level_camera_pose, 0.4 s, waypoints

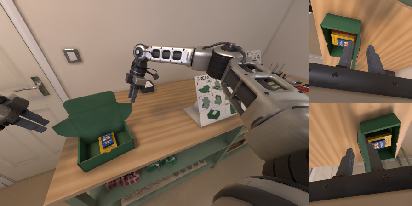R -112 273 427, -32 94 -13, 45 3 -89, 29. L -413 288 261, 36 91 21, -48 -1 88, 28. Base. Head -29 35. Camera 484, 0 58 81, 100 0 0
R472568357468594487545503411029 L397572315536591521452499588028 B500500500 E500500

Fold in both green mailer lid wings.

R468579356470594484544498410029 L401585317536591521445502584028
